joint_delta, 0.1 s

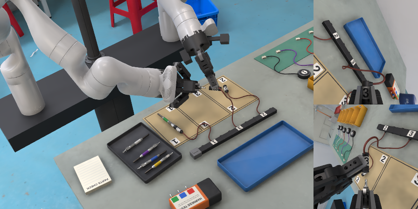R joints -5 50 -28 87 -50 47 48, 574 22 120, -2 83 -56, 38 -51 -77, 8. L joints 15 34 -22 125 -34 -40 -40, 597 82 120, 80 -23 -56, 39 -51 77, 11. Camera 1265 -492 794, -67 38 -64, 58 80 -14

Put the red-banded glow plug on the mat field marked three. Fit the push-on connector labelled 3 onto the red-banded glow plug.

R498501499498501503503492 L501500499500498501499489
